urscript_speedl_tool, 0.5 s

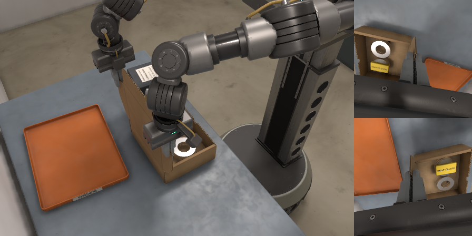R -188 727 778, 3 100 -4, 86 0 51, 2. L -34 728 520, -3 100 5, -86 0 -51, 3. Base. Camera 1805, -1 76 65, 100 2 0

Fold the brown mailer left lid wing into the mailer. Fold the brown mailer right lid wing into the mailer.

speedl(in_tool([-0.002, 0.011, -0.001, 0.02, -0.01, 0.25]), a=5) # right
rq_move(255) # right
speedl(in_tool([0.000, -0.010, 0.001, -0.01, -0.01, -0.25]), a=5) # left
rq_move(254) # left
set_base([0.000, 0.000, 0.000])
